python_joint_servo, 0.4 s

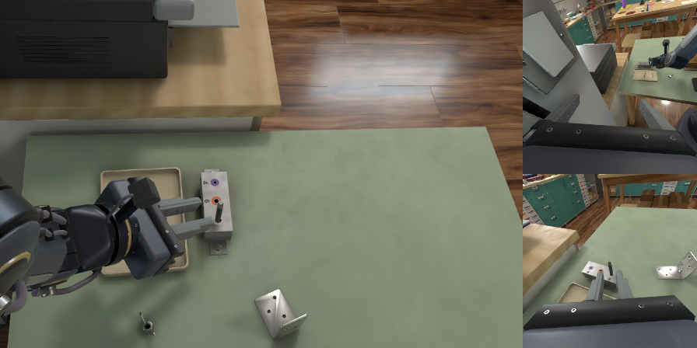R joints 29 12 -5 140 33 -50 -23, 349 -488 80, 48 -70 -53, -84 -55 -4, 22. L joints -36 -13 -5 119 18 33 118, 362 20 343, 48 -72 -51, -88 -38 -29, 110. Torso joints 437. Camera 5 -479 765, 51 -12 -85, 1 -99 14
right.servo_j([0.502, 0.211, -0.088, 2.447, 0.583, -0.879, -0.405])
right.gripper.move(0.022)
left.servo_j([-0.630, -0.228, -0.090, 2.073, 0.312, 0.571, 2.051])
left.gripper.move(0.110)
torso.move(0.437)

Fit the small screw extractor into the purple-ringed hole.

right.servo_j([0.422, 0.112, 0.013, 2.485, 0.960, -0.877, 0.026])
